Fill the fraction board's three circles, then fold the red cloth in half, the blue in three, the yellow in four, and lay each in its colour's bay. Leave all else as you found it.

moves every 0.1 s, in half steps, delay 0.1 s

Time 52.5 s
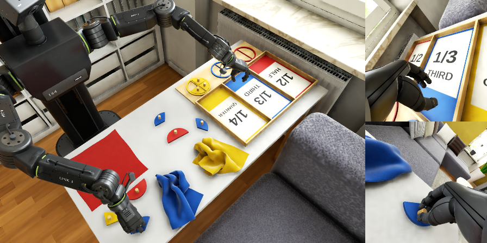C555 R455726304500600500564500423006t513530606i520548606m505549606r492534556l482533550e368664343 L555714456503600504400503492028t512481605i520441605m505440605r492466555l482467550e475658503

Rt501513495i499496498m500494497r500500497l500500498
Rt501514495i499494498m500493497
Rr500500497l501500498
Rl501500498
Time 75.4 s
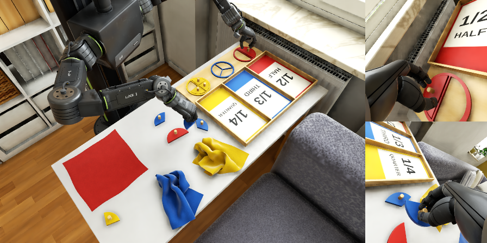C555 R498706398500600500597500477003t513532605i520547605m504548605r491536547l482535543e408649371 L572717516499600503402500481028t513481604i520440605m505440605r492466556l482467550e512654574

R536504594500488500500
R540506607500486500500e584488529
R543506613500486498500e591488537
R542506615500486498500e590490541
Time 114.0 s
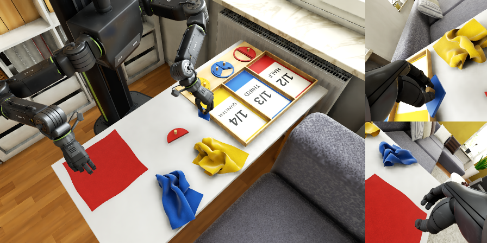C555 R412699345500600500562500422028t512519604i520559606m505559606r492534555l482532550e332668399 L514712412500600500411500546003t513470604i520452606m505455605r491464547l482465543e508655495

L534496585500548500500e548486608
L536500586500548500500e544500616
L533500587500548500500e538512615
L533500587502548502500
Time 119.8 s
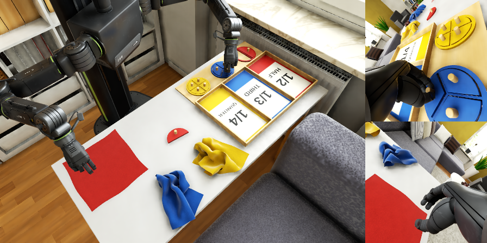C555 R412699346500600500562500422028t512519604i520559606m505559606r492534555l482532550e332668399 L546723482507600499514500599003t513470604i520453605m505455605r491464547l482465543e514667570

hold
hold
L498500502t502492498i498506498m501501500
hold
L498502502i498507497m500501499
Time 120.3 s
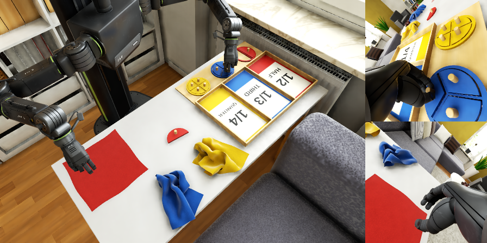C555 R412699346500600500562500422028t512519604i520559606m505559606r492534555l482532550e332668399 L546723482507600499514500599004t513470604i520453606m505455606r491464547l482465543e514667570

L498504502
hold
L500504502
L500502502
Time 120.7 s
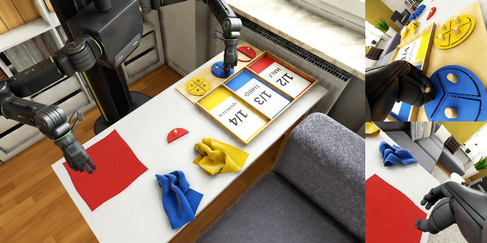C555 R412699346500600500562500422028t512519604i520559606m505559606r492534555l482532550e332668399 L546724482507600499514500599004t513471604i520453605m505455605r491464547l482465543e514667570

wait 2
Lt502493498i499505498
Lt501498500i500502500m500501500
Lt500501500i500499500m500499500
Lt500501500m500498500
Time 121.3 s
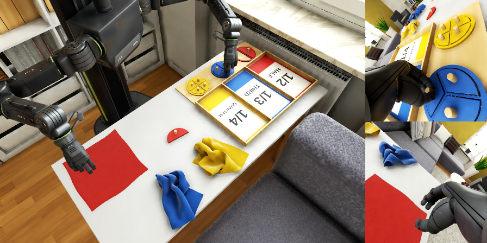C555 R412699346500600500562500422028t512519604i520559606m505559606r492534555l482532550e332668399 L546724482507600499514500599005t513471605i520453606m505454605r491464547l482465543e514667570

Lt500502500i499498500m500498500
Lt500502500i500498500m500497500
Lt500505500i500494500m500493500r500501501l500501501
Lt500509500i500490500m500488500r501502503l500500502
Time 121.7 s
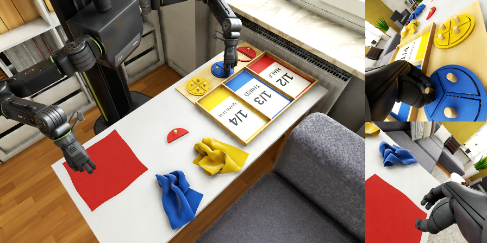C555 R412699346500600500562500422028t512519604i520559606m505559606r492534555l482532550e332668399 L546724482507600499514500599010t512473605i520450606m505451605r491464547l482465543e514667570

Lt500507500r500501505l500501503
Ll501502505
Lr500500502
Lr500500502l500500501
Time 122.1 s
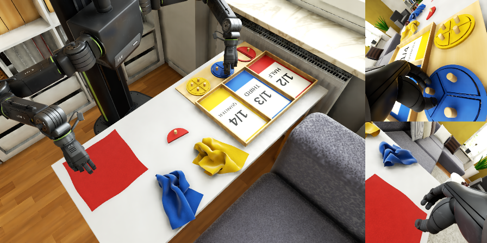C555 R412699346500600500562500422028t512519604i520559606m505559606r492534555l482532550e332668399 L546724482507600499514500599028t512481605i520441606m505440605r491466552l482467547e514667570

Ll500500502
Lr500500502
hold
Lr500500502
hold
L500490502
L498482502
L498466502
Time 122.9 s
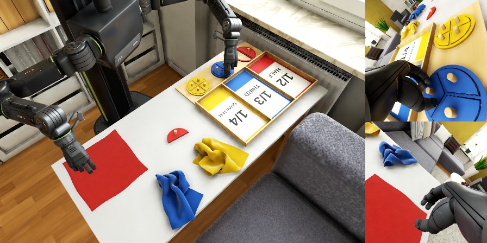C555 R412699346500600500562500422028t512519604i520559606m505559606r492534555l482532550e332668399 L546724482507600499514500599028t512481605i520440606m505440605r491466555l482467550e514667570

L498456502
L500454502
L500460500
hold
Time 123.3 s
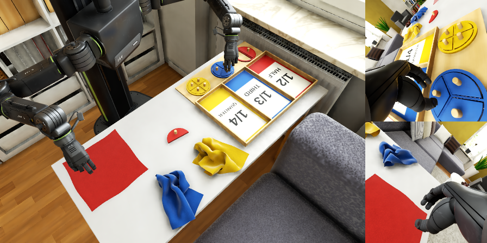C555 R412699346500600500562500422028t512519604i520559606m505559606r492534555l482532550e332668399 L546718483507600499514500599028t512481605i520440606m505440605r491466555l482467550e514665571

hold
L498494502
hold
hold
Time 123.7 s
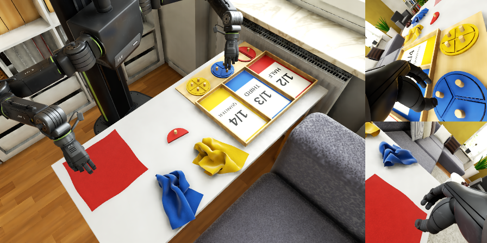C555 R412699346500600500562500422028t512519604i520559606m505559606r492534555l482532550e332668399 L546716482507600499514500599028t512481605i520440606m505440605r491466555l482467550e514664571

L500498502
L498498500
L493496493500500502500
L483492481499498504500
L467486458501498508500
L450482436500496510500e518486456
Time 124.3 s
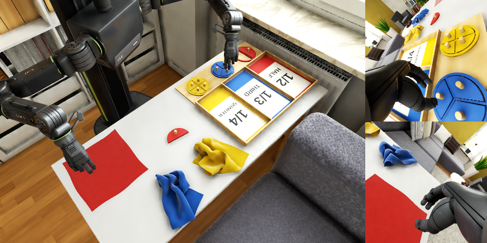C555 R412699346500600500562500422028t512519604i520559606m505559606r492534555l482532550e332668399 L545715481506600499514500599028t512481605i520440606m505440605r491466555l482467550e514664570

L434484415500496510500e522482443
L425488399501494508500e524482431
L418492390e524480421
L415496385500496502500
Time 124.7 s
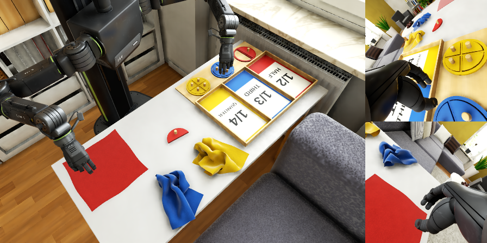C555 R412699346500600500562500422028t512519604i520559606m505559606r492534555l482532550e332668399 L538713472502600500512500599028t512481605i520440606m505440605r491466555l482467550e517662563

L413498385
L413498385498496500500
L413500383498496500500e511482392
L415500383498496500500e505482381
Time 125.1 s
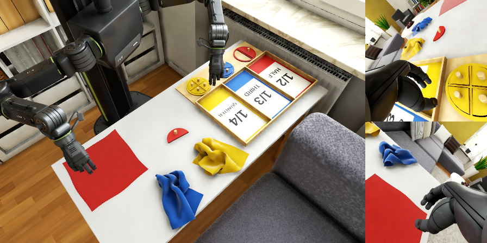C555 R412699345500600500562500422028t512519604i520559606m505559606r492534555l482532550e332669399 L524713452500600500509500600028t512481605i520440606m505440605r491466555l482467550e521659549

L415500383498496500500e499484382
L415500383498496500500e491488379
L415500383498496500500e483492377
L415500383498496500500e474494371
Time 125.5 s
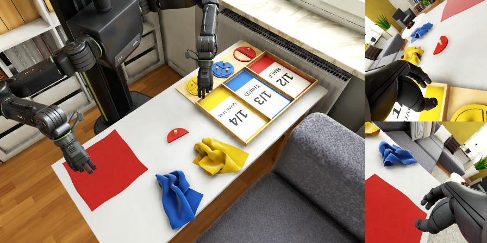C555 R412699345500600500562500422028t512519604i520559606m505559606r492534555l482532550e332668399 L511713434500600500507499600028t512481605i520440606m505440605r491466555l482467550e521657531

L415498383498496500500e466496372
L415498383498496500500e458502373
L417500386498496500500e451506377
L420506392498496500500e445510385
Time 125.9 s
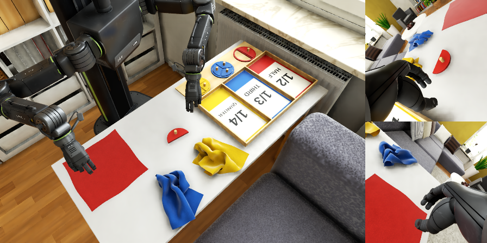C555 R412699345500600500562500422028t512519604i520559606m505559606r492534555l482532550e332668399 L498713416500600501505499600028t512481605i520440606m505440605r491466555l482467550e516656511

L431516406e447514401
L443528423e453532421
L461542444498498500500e465554443
L474550463e474566463
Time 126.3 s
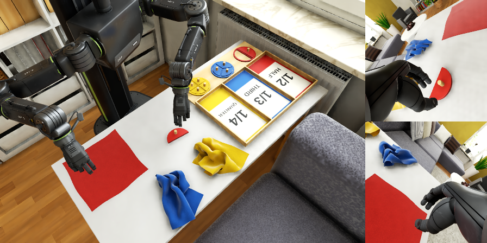C555 R412699345500600500562500422028t512519604i520559606m505559606r492534555l482532550e332668399 L488714402500600501504499600028t512481605i520440606m505440605r491466555l482467550e509658495

L487552479e484572477
L494546491e491566492
L496536497e494560499
L498526500e496544501
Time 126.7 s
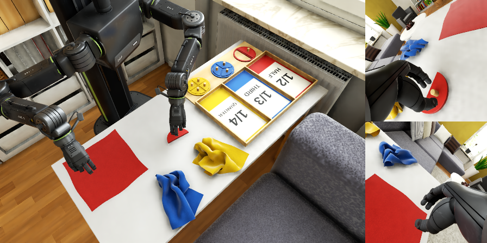C555 R412699345500600500562500422028t512519604i520559606m505559606r492534555l482532550e332668399 L484722396500600501503499600028t512481605i520440606m505440605r491466555l482467550e506668490

Le496528499
hold
L500502502
hold
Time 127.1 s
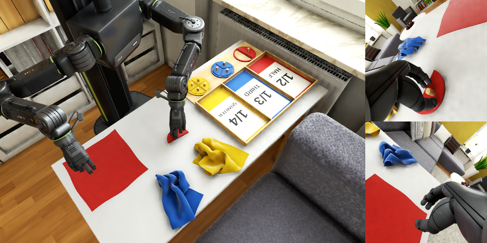C555 R412699345500600500562500422028t512519604i520559606m505559606r492534555l482532550e332668399 L484726395500600500503500600028t512481605i520440606m505440605r491466555l482467550e505673491

hold
hold
Lt500494500i500507500m500505500
hold
Lt500494500i500507500m500505500
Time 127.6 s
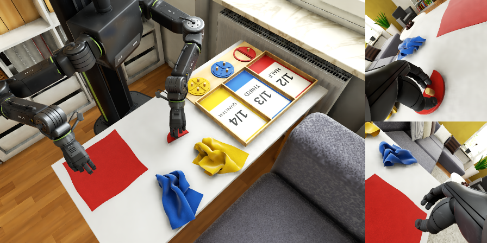C555 R412699345500600500562500422028t512519604i520559606m505559606r492534555l482532550e332668399 L484726395500600500503500600023t512479605i520444606m505443606r491466555l482467550e505673491

Lt500495500i500507500m500505500
Lt500495500i500507500m500505500
Lt500495500i500507500m500505500
Lt500494500i500507499m500506500
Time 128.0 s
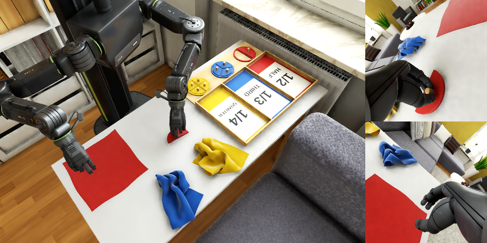C555 R412699345500600500562500422028t512519604i520559606m505559606r492534555l482532550e332668399 L484726395500600500503500600010t512473605i520451606m505448606r491466555l482467550e505673491

Lt500494500m501506500
Lt501496499m500502499
Lt501491496i499504498m500503497r500500499l501500499
Lt501488495i498505498m499505496r500500497l501500498
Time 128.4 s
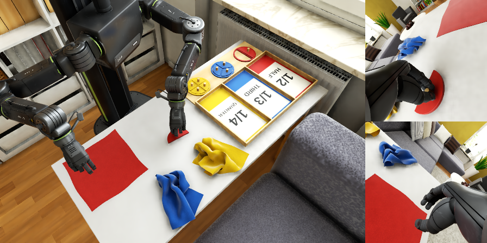C555 R412699345500600500562500422028t512519604i520559606m505559606r492534555l482532550e332668399 L484726395500600500503500600004t513471605i520456606m505451606r491466555l482467550e505673491

hold
Li499505499m500508497r500500498l500500498
Lr500500498l500500498
Lt501489497r500500498
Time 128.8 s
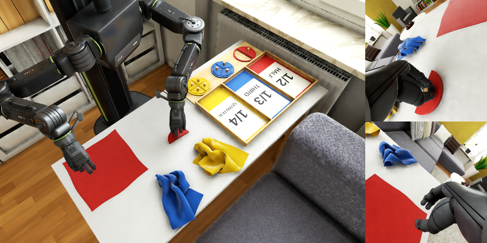C555 R412699345500600500562500422028t512519604i520559606m505559606r492534555l482532550e332668399 L484726395500600500503500600002t513468604i520458606m505450606r492466553l482467548e505673491

Lt501489496r500500498l501500498
Lm499508496r500500498
Lt501488496r500500498l500500498
Lm500509496r500500498
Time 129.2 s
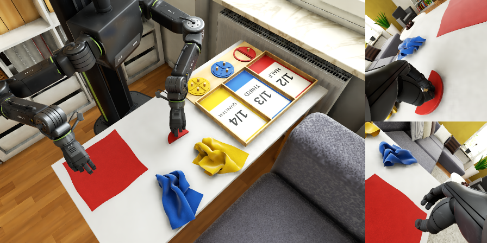C555 R412699345500600500562500422028t512519604i520559606m505559606r492534555l482532550e332668399 L484726395500600500503500600001t513468604i520459605m505451606r492466550l483467545e505673491

L500494502
L500486502e500506502
L499472504i499502499m499508496r500499499l500499499
L499456504
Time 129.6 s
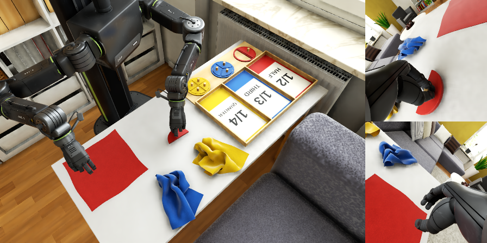C555 R412699345500600500562500422028t512519604i520559606m505559606r492534555l482532550e332668399 L484725395500600500503500600000t513468604i520460605m506450606r492466549l482467544e505673491

L501442506500498500500
L505436509500496500500i500498501r500499499l500499499
L516440525500490500500i501497501m500510495
L530454546500480500500
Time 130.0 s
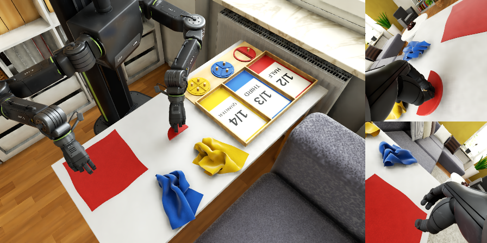C555 R412699345500600500562500422028t512519604i520559606m505559606r492534555l482532550e332668399 L484717396500600500502500600000t513467604i519461604m505449606r492465547l482465543e506671491

L547468569500470500500t500491497i499503499m500509496r499499500
L559482588500462500500e547482579
L570492600500456500500e549484592
L572496606500452500500e544486595
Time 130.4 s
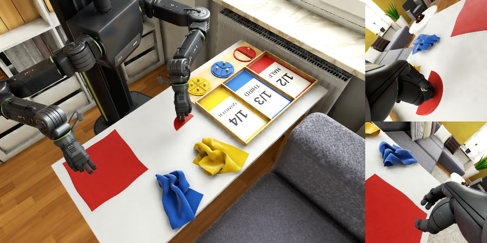C555 R412699345500600500562500422028t512519604i520559606m505559606r492534555l482532550e332668399 L491712406500600500487500599000t512467604i519462604m505449606r491464547l482465543e511667499

L576498609500452500500e539490598
L576498611500452500500e533490597
L576498611502452500500
L576500611502450500500
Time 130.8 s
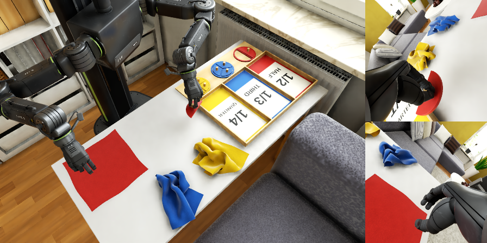C555 R412699345500600500562500422028t512519604i520559606m505559606r492534555l482532550e332668399 L502712422500600499463501593000t512467604i519462604m505449606r491464547l482465543e518666514

L576500611502450500500
L576500611502450500500e512488594
L576500611502450500500e508472593
L576498609502452500500e503460588
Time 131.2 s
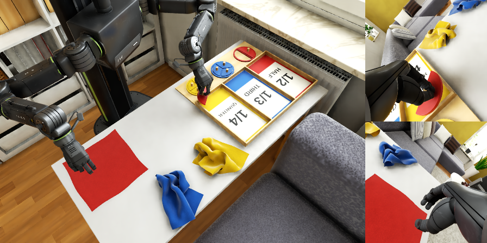C555 R412699345500600500562500422028t512519604i520559606m505559606r492534555l482532550e332668399 L514712438500600499440501580000t512467604i519462604m505449606r491464547l482465543e521665529

L576500609502452500500e497452583
L576498609500452500500e493456584
L576498611500450500500e490464581
L576498611500450500500e486466579
